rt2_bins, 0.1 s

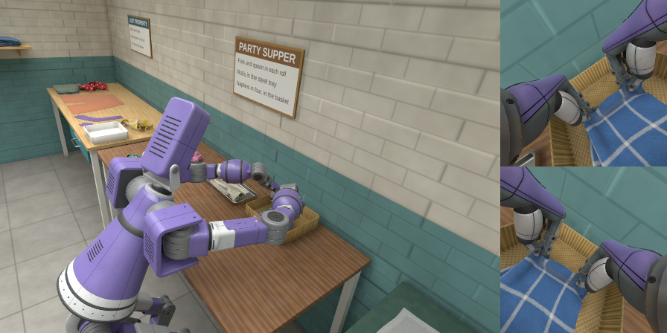R 713 -65 59, -3 12 -99, 99 14 -1, 0, tips 17 37 124, 23 50 126, 4 48 125, -13 47 122. L 713 40 59, -1 -11 -99, -99 11 0, 0, tips 15 -36 125, 26 -47 124, 5 -50 125, -12 -44 120. Base. Camera -218 -860 937, 56 68 -46, 79 -60 7

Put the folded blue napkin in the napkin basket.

0 133 128 124 128 128 128 254 128 128 128 128 128 128 128 128 128 128 128 128 133 128 123 128 128 128 255 128 128 128 128 128 128 128 128 128 128 128 128 128 128 128
